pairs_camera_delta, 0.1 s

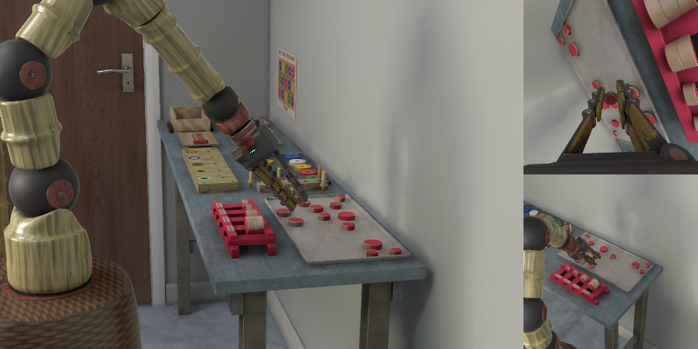R 78 51 1757, 62 76 20, -76 50 42, 22. Base. Camera 600, 1 -96 -27

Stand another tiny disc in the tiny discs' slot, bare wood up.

position x=-21 y=-7 z=+8 rotation rx=-16.0 ry=-18.0 rz=-14.0 grip=-9 | base forward=+0 left=+0 turn_left=+0.0
